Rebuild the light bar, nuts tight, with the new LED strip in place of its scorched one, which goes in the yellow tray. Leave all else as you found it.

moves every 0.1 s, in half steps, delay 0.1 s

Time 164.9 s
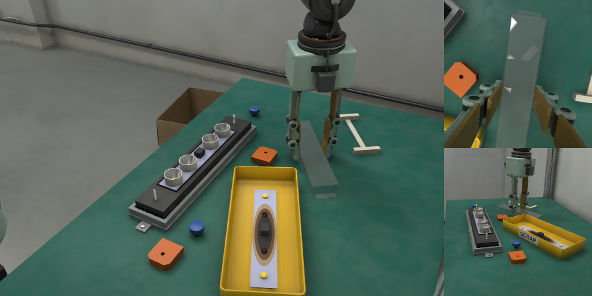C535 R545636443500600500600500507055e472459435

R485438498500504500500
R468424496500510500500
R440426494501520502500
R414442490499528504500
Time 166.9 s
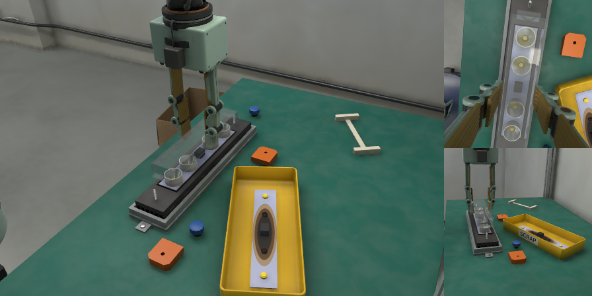C535 R483619436500600500586500449055e443424432

R501530502
R500534500
R500528500
R500518500
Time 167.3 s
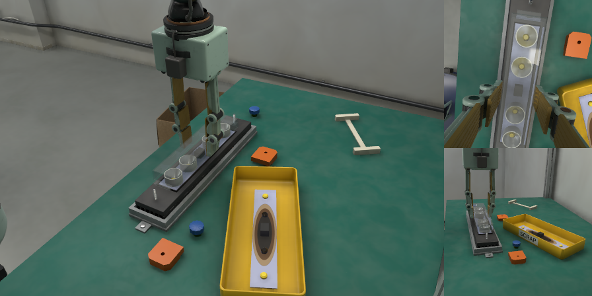C535 R483626436499600500586501449055e448429432

hold
R500504500
hold
hold
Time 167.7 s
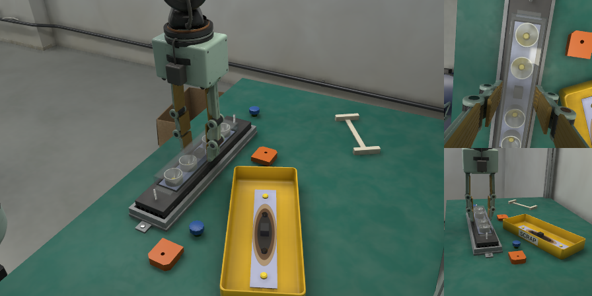C535 R483627436500600500586500449055e448430433

R500500500
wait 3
R500500500500500500515
hold
hold
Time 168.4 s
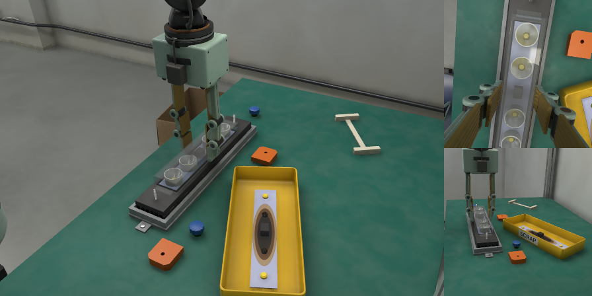C535 R483627436500600500586500449055e448430433

hold
hold
hold
R500478500
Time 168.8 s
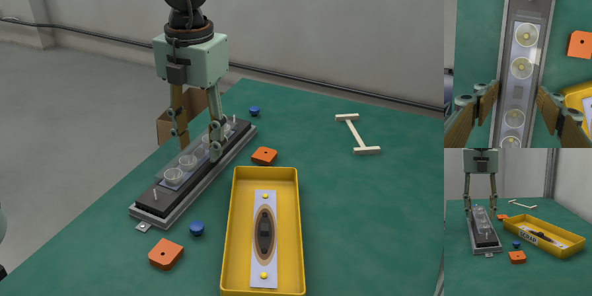C535 R483627436500600500586500449070e448430433

R498456494500500500491
R490446465
R485450431
R480464406
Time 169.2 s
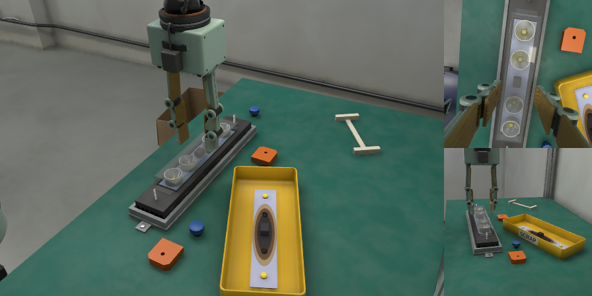C535 R481617428500600500586500449061e440421426

R478480396
R479494392
R476498390
R476502388
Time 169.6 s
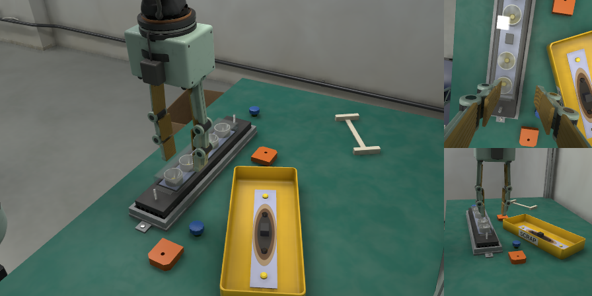C535 R476614405500600502586501449061e435418409

R478508390
R476518390
R478528396
R483542414
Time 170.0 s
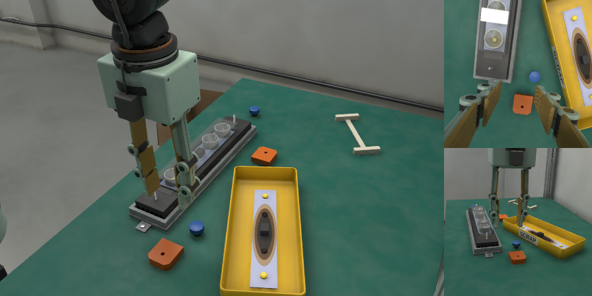C535 R471617382500600502586501449061e435421391

R487552437
R492548465
R496536485
R499518496
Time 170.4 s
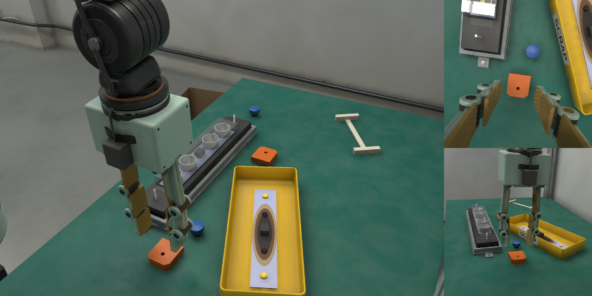C535 R469627373500600502586501449061e440428383

hold
hold
R500524500
R502546499
